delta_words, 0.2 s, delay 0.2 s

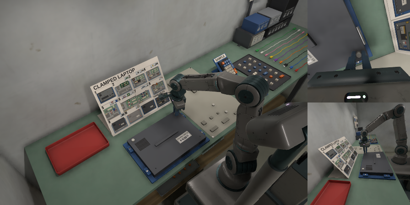R 107 927 790, 0 100 0, -29 0 96, 14. Base. Camera 986, -1 73 68, 100 2 0

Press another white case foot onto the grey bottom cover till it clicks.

R right 1 down 10 tipaway 0 close 14 B500500500
